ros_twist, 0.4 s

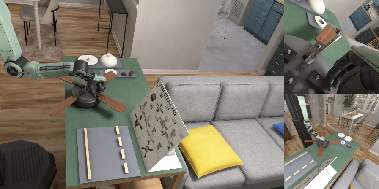R 547 -144 101, 10 -12 -99, 82 56 1, 20, tips 20 35 149, 31 73 150, 8 74 150, -14 51 67. Base. Camera 172 -1248 1014, 43 68 -60, 89 -42 16

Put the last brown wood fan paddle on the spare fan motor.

twist: {linear: {x: 0.000, y: 0.000, z: 0.000}, angular: {x: 0.01, y: 0.00, z: 0.00}}
gripper: {position: 0.022}
thumb: {thumb_x: -0.008, thumb_y: -0.084, thumb_z: 0.030}
index: {index_x: 0.005, index_y: 0.046, index_z: 0.015}
middle: {middle_x: 0.002, middle_y: 0.042, middle_z: 0.018}
ring: {ring_x: 0.000, ring_y: 0.000, ring_z: 0.000}
cmd_vel: {linear: {x: 0.000, y: 0.000}, angular: {z: 0.000}}
